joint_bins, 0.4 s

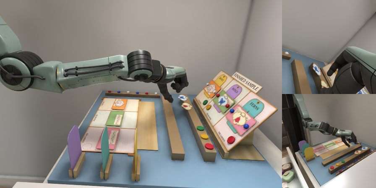R joints 19 26 76 50 -58 -60, 788 -66 106, 43 17 -88, 76 45 46, 21, tips 19 28 149, 20 84 150, 8 53 90, -13 48 80. Torso joints 616. Camera 440 -684 378, 30 88 -37, 95 -31 4

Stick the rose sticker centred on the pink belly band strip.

136 152 80 156 139 105 46 128 128 128 128 128 128 128 128 128 128 128 128 128
